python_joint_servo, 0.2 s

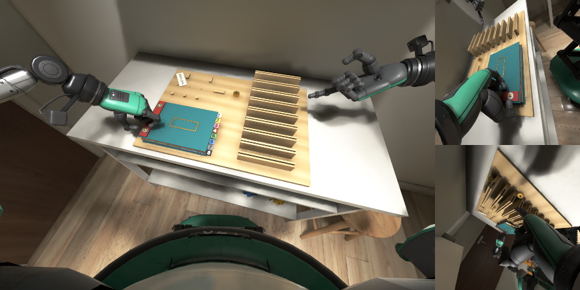R joints 25 65 -10 90 -48 79 -76, 499 -278 198, 19 95 26, 3 26 -97, 56, tips 17 21 106, 27 143 97, 6 40 64, -10 38 59, -21 38 54. L joints 59 80 -62 117 108 -58 -51, 406 231 58, -1 0 -100, -22 98 0, 16, tips 17 -25 107, 17 -68 108, 6 -43 74, -10 -41 64, -22 -40 58. Torso joints 233. Base. Head 1 52. Camera 131 2 446, 49 1 -87, 2 -100 0
right.servo_j([0.437, 1.130, -0.174, 1.567, -0.846, 1.387, -1.323])
right.gripper.move(0.056)
right.move_thumb(0.017, 0.021, 0.106)
right.move_index(0.027, 0.143, 0.097)
right.move_middle(0.006, 0.040, 0.064)
right.move_ring(-0.010, 0.038, 0.059)
right.move_little(-0.021, 0.038, 0.054)
left.servo_j([1.032, 1.393, -1.078, 2.042, 1.883, -1.014, -0.889])
left.gripper.move(0.016)
left.move_thumb(0.017, -0.025, 0.107)
left.move_index(0.017, -0.068, 0.108)
left.move_middle(0.006, -0.043, 0.074)
left.move_ring(-0.010, -0.041, 0.064)
left.move_little(-0.022, -0.040, 0.058)
torso.move(0.233)
base.move(0.000, 0.000, 0.000)
head.move(0.024, 0.915)

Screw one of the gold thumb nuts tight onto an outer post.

right.move_middle(0.005, 0.040, 0.065)
right.move_ring(-0.010, 0.038, 0.060)
right.move_little(-0.020, 0.037, 0.054)
left.servo_j([1.057, 1.402, -1.052, 2.054, 1.903, -1.051, -0.866])
left.move_ring(-0.010, -0.041, 0.066)
left.move_little(-0.021, -0.039, 0.059)
base.move(0.000, 0.000, 0.001)
head.move(0.025, 0.914)
